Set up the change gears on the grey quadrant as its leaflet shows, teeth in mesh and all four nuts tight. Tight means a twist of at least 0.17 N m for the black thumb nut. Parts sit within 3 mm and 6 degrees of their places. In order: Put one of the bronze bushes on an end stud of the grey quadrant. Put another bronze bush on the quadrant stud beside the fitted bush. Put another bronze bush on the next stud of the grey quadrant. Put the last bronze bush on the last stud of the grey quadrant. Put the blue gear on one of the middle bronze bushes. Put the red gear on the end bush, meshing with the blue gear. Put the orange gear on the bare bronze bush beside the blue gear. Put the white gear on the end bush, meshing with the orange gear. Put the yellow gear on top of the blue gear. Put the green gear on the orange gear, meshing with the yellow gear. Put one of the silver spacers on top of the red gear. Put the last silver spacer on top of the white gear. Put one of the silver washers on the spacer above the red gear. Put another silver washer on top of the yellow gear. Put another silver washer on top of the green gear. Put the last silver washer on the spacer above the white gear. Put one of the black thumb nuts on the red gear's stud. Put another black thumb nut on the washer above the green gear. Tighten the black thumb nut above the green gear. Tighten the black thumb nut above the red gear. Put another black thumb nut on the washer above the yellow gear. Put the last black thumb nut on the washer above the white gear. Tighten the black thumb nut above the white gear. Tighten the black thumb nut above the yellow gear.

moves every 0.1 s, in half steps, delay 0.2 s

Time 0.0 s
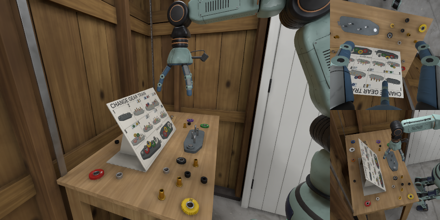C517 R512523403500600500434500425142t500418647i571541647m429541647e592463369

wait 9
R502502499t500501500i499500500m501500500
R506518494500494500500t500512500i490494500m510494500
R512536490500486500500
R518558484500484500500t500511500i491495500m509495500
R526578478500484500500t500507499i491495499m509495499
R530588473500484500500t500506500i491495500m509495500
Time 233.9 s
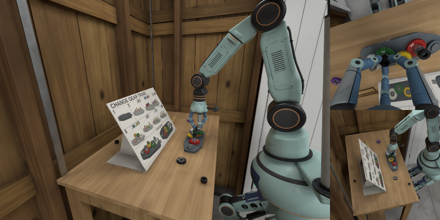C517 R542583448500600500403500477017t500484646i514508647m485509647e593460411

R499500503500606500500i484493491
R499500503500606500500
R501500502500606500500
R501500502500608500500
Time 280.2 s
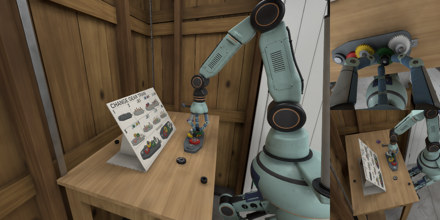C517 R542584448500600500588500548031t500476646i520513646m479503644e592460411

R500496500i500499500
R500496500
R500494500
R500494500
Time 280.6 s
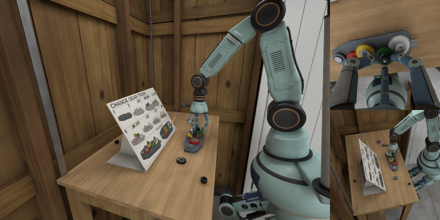C517 R542584448500600500588500548032t500476646i521512647m479512646e592460411

R498492501
R498490501
R500490500500484500500
R500490500500454500500
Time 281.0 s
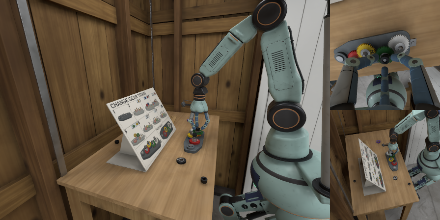C517 R542582448500600500588500548032t500476646i521512647m479512646e593460410

R500488500500434500500
R499486498500426500500
R499486496500426500500
R497486492500426500500
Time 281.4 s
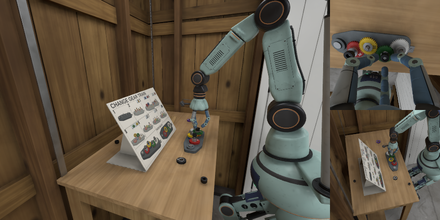C517 R542579448500600500560500580032t500476646i521512647m479512646e595459409

R496486491500426500500
R496488486500426500500
R494492483500426500500
R492494481500426500500
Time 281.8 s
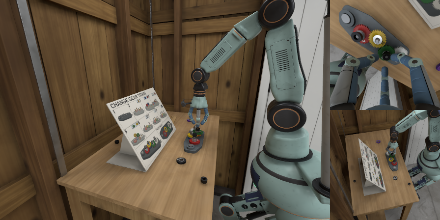C517 R541576446500600500508500600032t500476646i521512647m479512646e597459408

R492496481500426500500
R494498480499426498500
R493500478499426498500
R491500479500428500500
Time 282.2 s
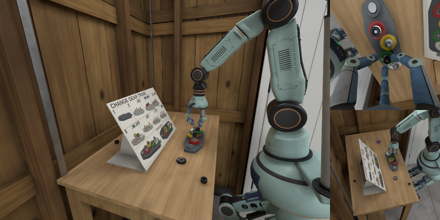C517 R539575441500600500454500589032t500476646i521512647m479512646e598458407

R491500479500426500500
R493502478500426500500
R494502480500428500500
R492502481500426500500
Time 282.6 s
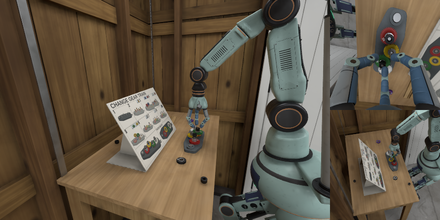C517 R537575437500600500414500551032t500476646i521512647m479512646e599458407

R494502483500426500500
R494504483500426500500
R495502484500426500500
R494502487500426500500
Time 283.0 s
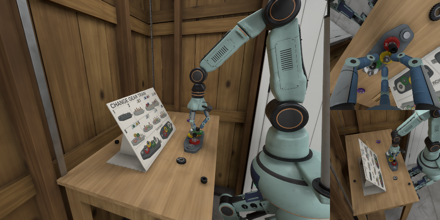C517 R536576433500600501400500498032t500476646i521512647m479512646e599458406

R494502487500428500500
R494504487500426500500
R497502488500426500500
R498502489500426500500
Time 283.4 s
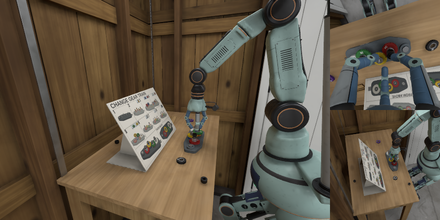C517 R535577430500600501416500445032t500476646i521512647m479512646e598458406

R497502492500426500500
R496502493500428500500
R497502495500428500500
R498500494500426500500
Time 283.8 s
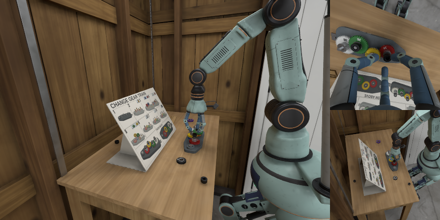C517 R534577428500600500458500409032t500476646i521512647m479512646e598458407

R499500496500442500500
R499500498500472500500
hold
R500500500
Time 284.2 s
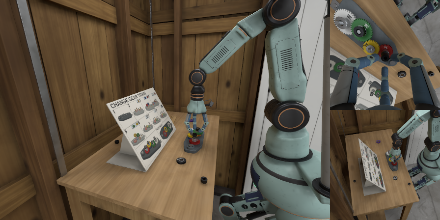C517 R534577427500600500497500400032t500476646i521512647m479512646e598458407

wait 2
R499512498
R498526497
R499530498
R502524499
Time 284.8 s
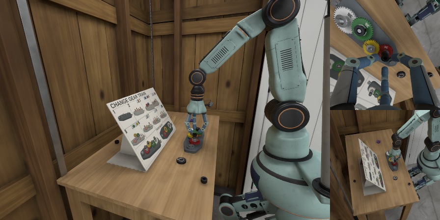C517 R534579427500600500496500400032t500476646i521512647m479512646e596459407

R502514499
hold
hold
hold
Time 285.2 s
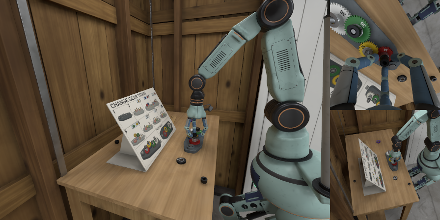C517 R534583427500600500496500400032t500476646i521512647m479512646e593459408

Rt500505500i496497500m504498500
hold
Ri496498500m504498500
Rt500505500i495498500m504498500
Ri495498500m504498500
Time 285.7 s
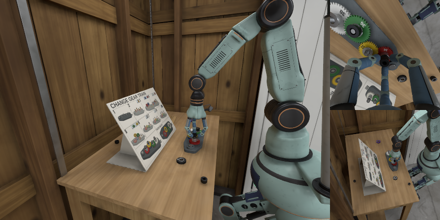C517 R534583427500600500496500400024t500480646i517510647m482510646e593459408

Rt500500501i495497500m504498500
Rt500499500i495497500m500500499
Rt500505498i495497497m505497497
Rt500510496i491495495m510494495
Rt500510496i491495494m511494495
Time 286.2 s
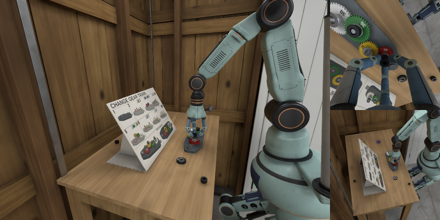C517 R534583427500600500496500400019t500482647i513508647m484509646e594459408

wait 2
R498500501500544500500
R498500501499588498500
R497500499499604498500i490495494m510492495
R498500501500606500500t500509495i488494493m510491494
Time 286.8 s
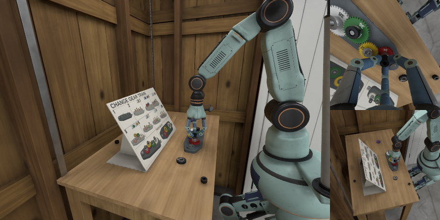C517 R534583427500600500474500403018t500483647i514508647m485510646e593460408

R500500500500606500500t500511495i486493492m511490493
R500500500500606500500i485493492m512490493
R500500500500606500500
R500500500500606500500
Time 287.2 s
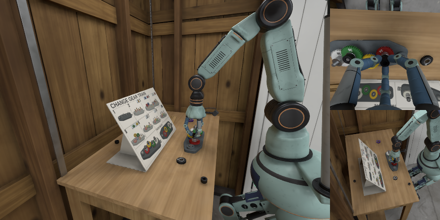C517 R533583427500600500413500450017t500483646i514508646m485509646e593460408

R501500502500606500500
R501500502500604500500
R501500502500606500500
R501500502500606500500
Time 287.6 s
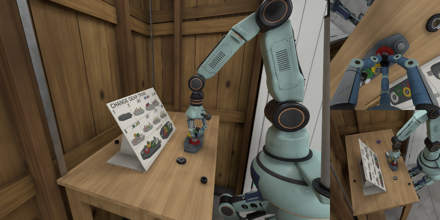C517 R533583427500600500404500526017t500483646i514508646m485509646e593460408

R501500502500606500500
R503500501500604500500
R503500501500606500500
R503502501500606500500
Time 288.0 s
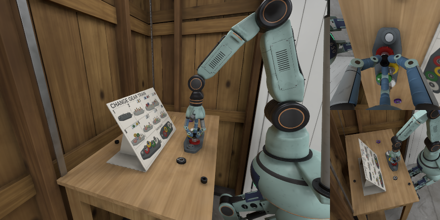C517 R533583427500600500451500587017t500483646i514508646m485509646e593460408

R503502501500606500500
R502500499500606500500
R502500499500606500500
R502502499500606500500
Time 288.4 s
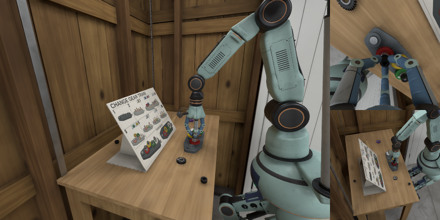C517 R533584427500600500527500596017t500483646i514508646m485509646e593460408

R502502499500608500500
R502500499500606500500
R502502499500604500500
R502502499500598500500
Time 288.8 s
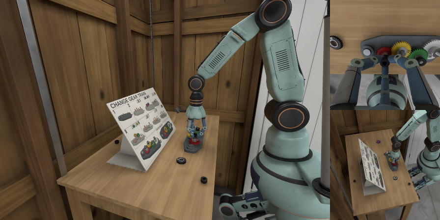C517 R533584427500600500588500548017t500483646i514508646m485509646e593460408

R501500497500562500500
R501500497500522500500
hold
hold
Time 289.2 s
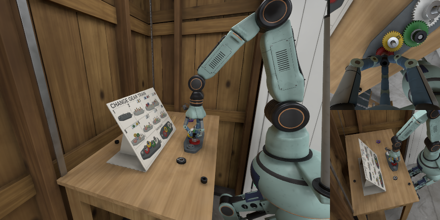C517 R533584427500600500600500495017t500483646i514508646m485509646e593460408

Rt500508496i489495494m508493495
Rt500503499i496498499m503498499
Rt500499500i501501500m499501500
R500502500t500497500i503502500m497502500
R500502500t500496500i503502500m496502500
hold
Ri503502500
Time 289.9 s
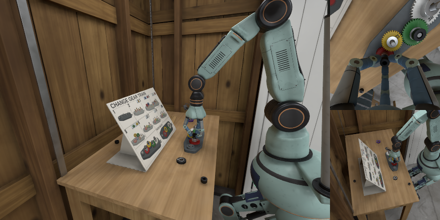C517 R533584427500600500600500493023t500480647i516509646m483510646e593460408

Rt500499500
R500500500500492500500
R500500500500454500500
R500500500500412500500
R500500500500392500500
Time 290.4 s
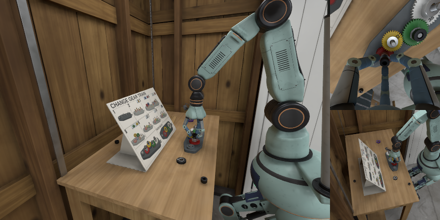C517 R533584427500600500600500495028t500478647i519511646m481511646e593460408

R500500500500390500500
R500500500500390500500
R500500500500390500500
R500498500500386500500
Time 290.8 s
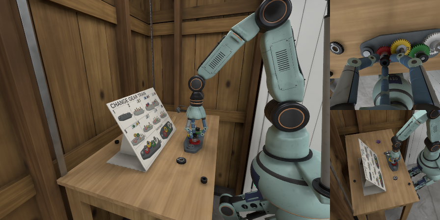C517 R533584427500600500578500563028t500478647i519511647m481511646e593460408

R500498500500388500500
R500500500500390500500
R500500500500390500500
R500500500500388500500
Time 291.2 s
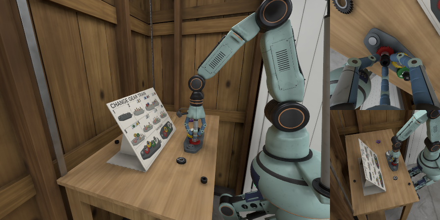C517 R533584427500600500496500600028t500478647i519511647m481511646e593460408

R500500500500388500500
R500500500500390500500
R500500500500388500500
R500500500500388500500
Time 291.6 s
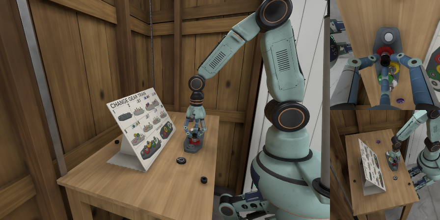C517 R533584427500600500423500564028t500478647i519511647m481511646e593460408

R500500500500388500500
R500500500502388499500
R500500500502388499500
R500500500500390500500
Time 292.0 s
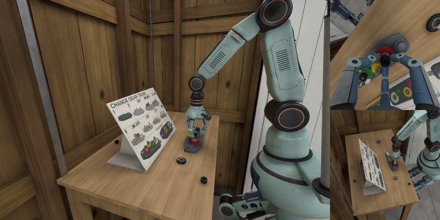C517 R534584427500600500401500486028t500478647i519511647m481511646e593460408

R500500500500390500500
R500500500500388500500
R500500500500390500500
R500500500500390500500
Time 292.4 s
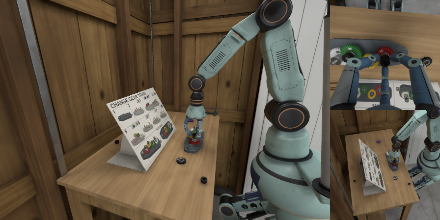C517 R533584427500600500444500417028t500478647i519511647m481511646e593460408

R500500500500388500500
R500500500500388500500
R500500500500388500500
R500500500500388500500
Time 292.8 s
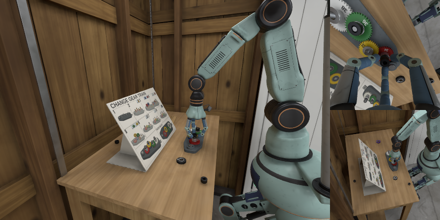C517 R533584427500600500523500403028t500478647i519511647m481511646e593460408

R500500500500396500500
R500500500501434502500
R500500500501476502500
hold
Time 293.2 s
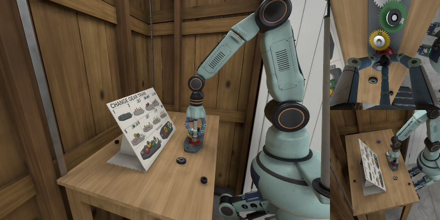C517 R533584427500600500584500446028t500478647i519511647m481511646e593460408

hold
Rt500505500i496498500m504498500
hold
Rt500505500i496498500m504498500
Rt500503500i496497500m504497500
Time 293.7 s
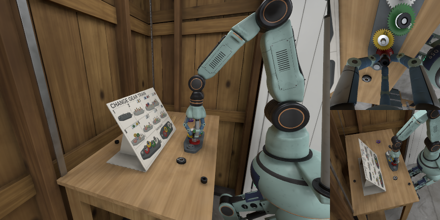C517 R533584427500600500587500450025t500480647i518511647m482510647e593460408

Rt500500499i496497500m504497500
Rt500502499i499499499m501499499
Rt500507497i494497496m506496496
Rt500511496i489494494m511494494
Rt500513494i486492492m514492492
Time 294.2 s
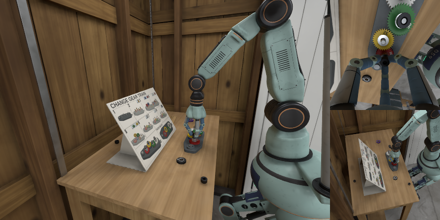C517 R533584427500600500587500450020t500482647i515509647m485509647e593460408

Rt500511495i487492493
R500498500500524500500
R500498500500568500500
R500500500500600500500i487493493
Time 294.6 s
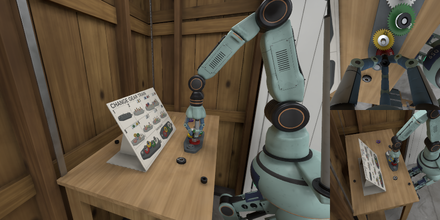C517 R533584427500600500586500448017t500484646i514508646m486509646e593460408

R500500500500612500500
R500498500499612498500
R500498500499612498500
R500500500500612500500
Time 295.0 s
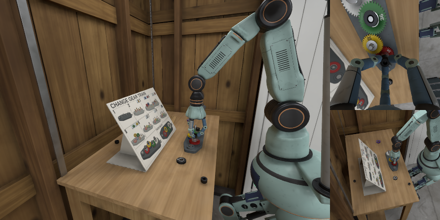C517 R533584427500600500519500402017t500484646i515508646m486509646e593460408

R502500499500612500500
R502498499500612500500
R500500500500610500500
R500500500500612500500
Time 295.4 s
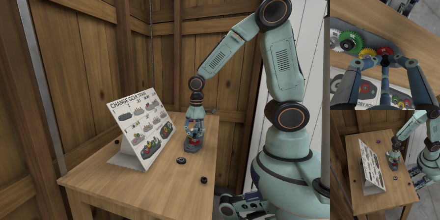C517 R533584427500600500449500414017t500484646i514508646m486509646e593460408

R500498500500610500500
R500500500500612500500m512491493
R500500500500610500500
R500498500500612500500
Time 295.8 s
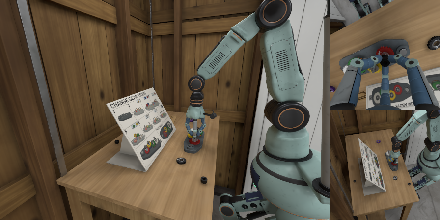C517 R533584427500600500402500480017t500484646i514508646m486509646e592460408

R500498500500612500500
R500500500500612500500
R500500500501610502500
R500498500501612502500
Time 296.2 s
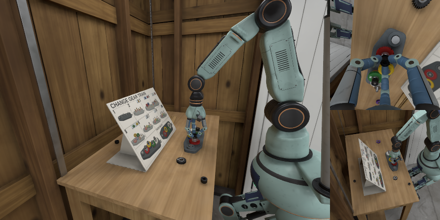C517 R533584427501600500419500559017t500484646i514508646m486508646e592460408

R500498500500612500500
R500500500498610501500
R500500500500612500500
R502498499500612500500
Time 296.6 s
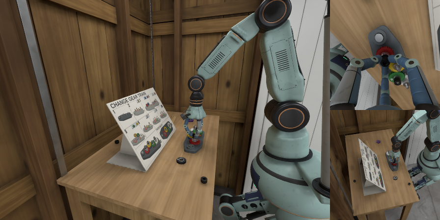C517 R533584427501600500490500599017t500484646i514508646m486508646e592460408

R500500500500612500500
R501500502500612500500
R500498500500612500500
R502500499500612500500
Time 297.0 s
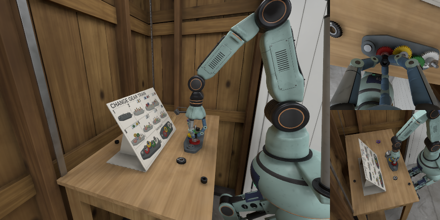C517 R533584427500600500574500567017t500483646i514508646m486508646e592460408

R502500499500610500500
R500498500502586499500
R500498500502542499500
R500500500500512500500
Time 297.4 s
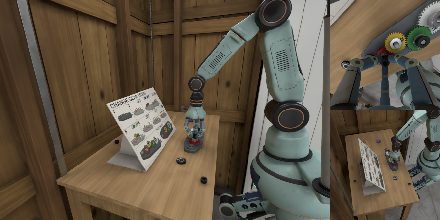C517 R533584427500600500600500497017t500483646i514508646m486508646e592460408

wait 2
Rt500506498i493497497m506496497
Rt500501500i500499500m501500500
Rt500498500i502501500m498501500
Rt500496500i504502500m496502500
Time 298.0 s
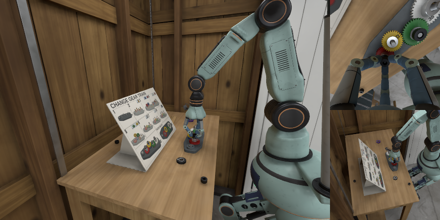C517 R533584427500600500600500492019t500483647i515509646m485509646e592460408

hold
hold
Rt500498500
Ri501501500
R499500498500474500500
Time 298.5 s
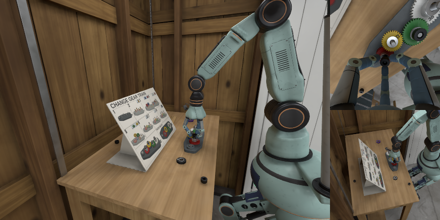C517 R533584427500600500600500492027t500479647i519510646m482511646e592460408

R499500498500430500500
R500500500500400500500m499501500
R501500502500392500500
R500500500500388500500
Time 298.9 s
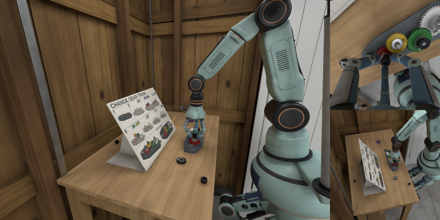C517 R533584427500600500594500535028t500478647i519511646m481511646e592460408

R500500500500388500500
R500500500500388500500
R500500500500390500500
R500500500500388500500
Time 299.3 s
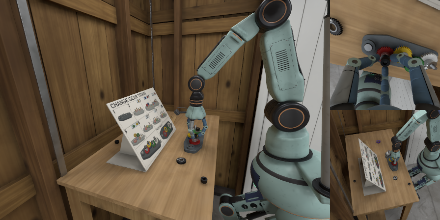C517 R533584427500600500537500593029t500478647i519511646m480512646e592460408

R500500500500390500500
R500500500500388500500
R500500500500388500500
R498500501500388500500
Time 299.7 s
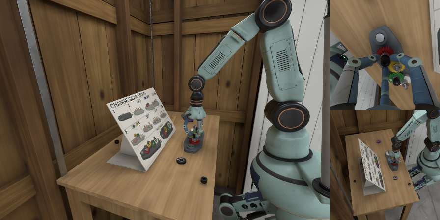C517 R533584427500600500456500590029t500478647i519511646m480512646e592460408

R498500501500388500500
R500500500500388500500
R500500500500390500500
R500500500500390500500
